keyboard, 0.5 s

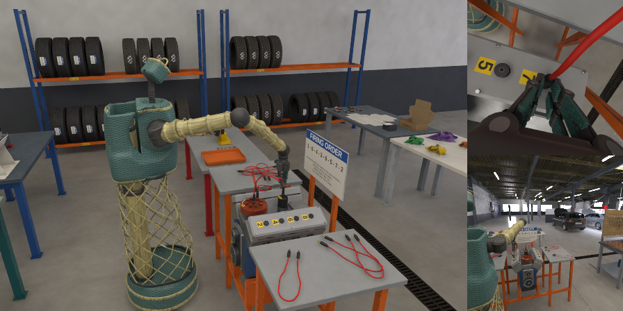R 332 1040 2138, 1 100 -2, 96 0 27, 15. Base. Camera 1128, 0 37 93, 100 1 0

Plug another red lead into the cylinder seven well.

> f5 s1 x15
